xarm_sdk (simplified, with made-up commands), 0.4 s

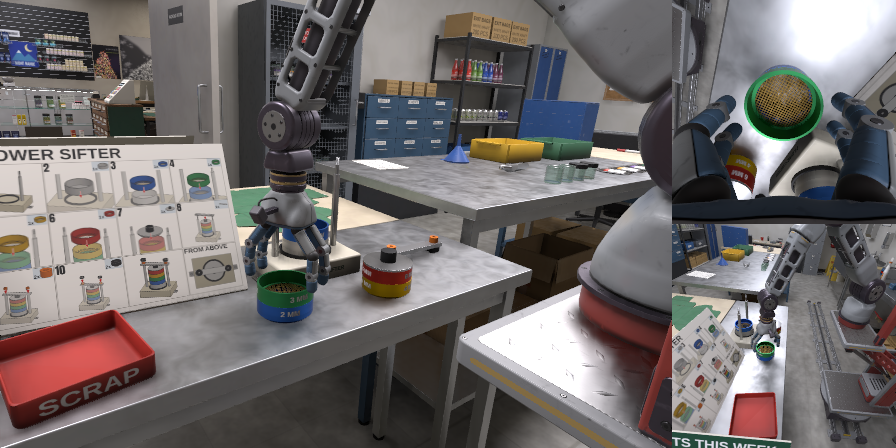R 726 193 74, 0 0 -100, 88 47 0, 107, tips 18 -62 147, 18 61 147, -18 62 147, -18 -62 147. Base. Camera 115 541 382, 77 -57 -29, -58 -81 6
arm.set_servo_cartesian([725.5, 193.2, 74.0, 179.9, 0.0, 117.8])
arm.set_gripper_position(720)
arm.move_thumb(18.5, -61.6, 146.8)
arm.move_index(18.4, 61.2, 147.2)
arm.move_middle(-18.4, 61.6, 147.1)
arm.move_ring(-18.4, -61.8, 146.6)
base.move(0.0, 0.0, 0.0)

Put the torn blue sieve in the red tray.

arm.set_servo_cartesian([734.2, 141.4, 126.6, 180.0, 0.0, 117.8])
arm.set_gripper_position(727)
arm.move_thumb(18.5, -61.9, 146.5)
arm.move_index(18.4, 62.3, 147.0)
arm.move_middle(-18.4, 62.3, 147.0)
arm.move_ring(-18.4, -62.1, 146.5)
base.move(0.0, -0.2, 0.0)
